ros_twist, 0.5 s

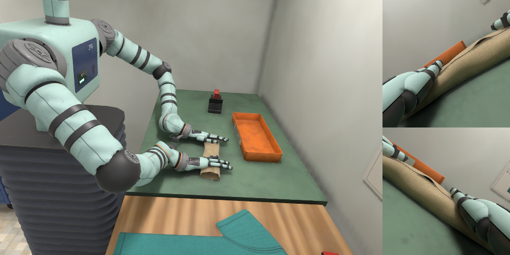R 510 -73 790, 47 21 -85, 88 -12 46, 24, tips 46 88 62, 23 121 81, 3 128 86. L 521 71 790, 47 -22 -86, -88 -11 -46, 24, tips 48 -87 62, 23 -121 81, 4 -128 87. Base. Camera 416 -750 1357, 2 87 -49, 100 1 6

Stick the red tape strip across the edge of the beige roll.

right_twist: {linear: {x: -0.021, y: -0.011, z: 0.116}, angular: {x: -0.19, y: 0.24, z: 0.02}}
right_gripper: {position: 0.025}
right_thumb: {thumb_x: 0.001, thumb_y: 0.000, thumb_z: 0.002}
right_index: {index_x: 0.000, index_y: 0.000, index_z: 0.000}
right_middle: {middle_x: 0.000, middle_y: 0.002, middle_z: -0.002}
left_twist: {linear: {x: -0.031, y: 0.011, z: 0.119}, angular: {x: 0.20, y: 0.23, z: -0.03}}
left_gripper: {position: 0.025}
left_thumb: {thumb_x: 0.000, thumb_y: 0.000, thumb_z: 0.000}
left_index: {index_x: 0.000, index_y: 0.000, index_z: 0.000}
left_middle: {middle_x: 0.000, middle_y: 0.002, middle_z: 0.003}
cmd_vel: {linear: {x: 0.000, y: 0.000}, angular: {z: 0.000}}
